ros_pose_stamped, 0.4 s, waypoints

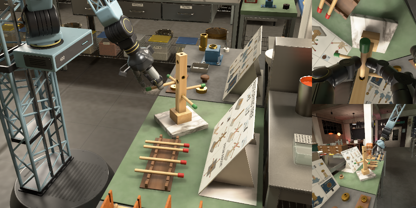R 621 -75 226, 44 24 -87, -70 69 -17, 5, tips 0 -16 174, 30 95 176, 0 12 176, -30 95 176. Camera 1030 -1271 872, -29 81 -50, 95 32 -2
pose: {position: {x: 0.6211, y: -0.0750, z: 0.2256}, orientation: {x: -0.393, y: 0.882, z: 0.020, w: 0.258}}
gripper: {position: 0.0049}
thumb: {thumb_x: 0.0000, thumb_y: -0.0163, thumb_z: 0.1742}
index: {index_x: 0.0303, index_y: 0.0949, index_z: 0.1758}
middle: {middle_x: 0.0000, middle_y: 0.0119, middle_z: 0.1760}
ring: {ring_x: -0.0303, ring_y: 0.0951, ring_z: 0.1760}

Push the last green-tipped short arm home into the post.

pose: {position: {x: 0.6269, y: -0.0673, z: 0.2266}, orientation: {x: -0.389, y: 0.886, z: 0.016, w: 0.253}}
gripper: {position: 0.0000}
thumb: {thumb_x: 0.0000, thumb_y: 0.0026, thumb_z: 0.1653}
index: {index_x: 0.0303, index_y: 0.0947, index_z: 0.1758}
middle: {middle_x: 0.0000, middle_y: -0.0179, middle_z: 0.1594}
ring: {ring_x: -0.0303, ring_y: 0.0956, ring_z: 0.1758}
